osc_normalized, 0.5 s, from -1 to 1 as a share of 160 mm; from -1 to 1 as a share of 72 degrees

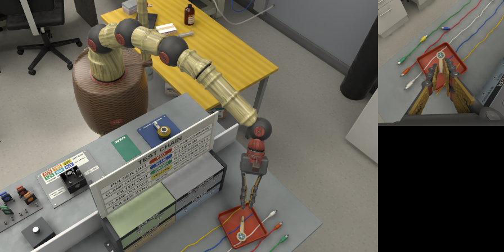R 834 438 118, 57 -22 -79, -36 -93 0, 14. Base. Camera 1333 59 1261, -61 17 -78, 23 97 4

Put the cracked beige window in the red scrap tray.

[-0.064, 0.027, 0.177, 0.000, 0.000, 0.000, 0.32, 0.000, 0.000, 0.000]
